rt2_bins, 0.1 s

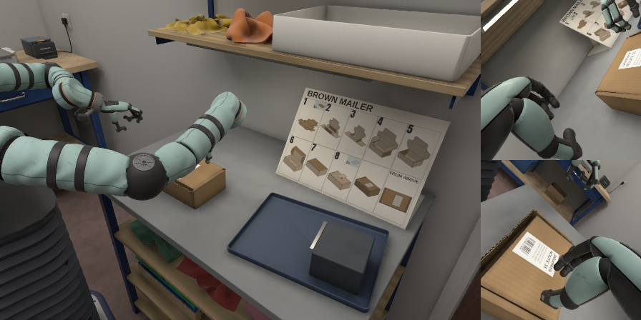R 565 -219 929, -3 3 -100, -5 100 3, 31, tips 13 17 105, 17 60 105, 3 61 105. L 468 41 961, 33 -9 -94, -91 24 -34, 22, tips 13 -15 91, 13 -63 91, 5 -37 62. Base. Camera 139 -919 1415, 54 66 -52, 77 -63 -1

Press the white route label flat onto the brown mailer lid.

0 126 142 121 128 128 136 173 127 125 129 128 132 129 128 129 129 128 128 128 128 128 128 182 128 128 128 128 128 128 128 128 128 128 128 128
